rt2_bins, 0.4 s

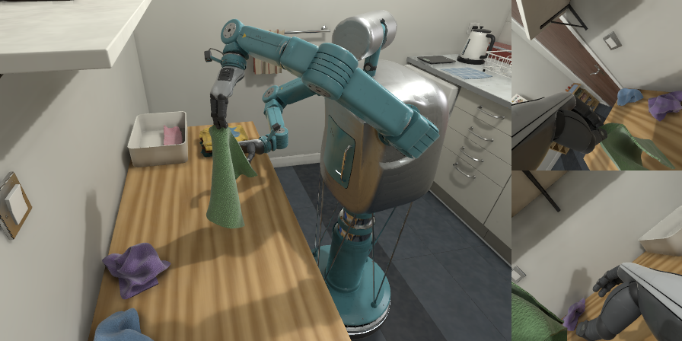R 484 -66 181, 52 84 -14, 85 -53 0, 58, tips 15 11 125, 21 83 125, 4 83 125. L 540 101 413, 4 8 -100, -42 -90 -8, 0, tips 19 -45 121, 21 -58 125, 5 -52 123. Base. Camera 625 849 772, -19 -81 -56, -97 22 0

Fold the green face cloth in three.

0 128 128 128 128 128 128 101 128 128 128 128 128 128 128 128 128 128 128 128 128 128 128 255 128 128 128 128 128 128 128 128 128 128 128 128
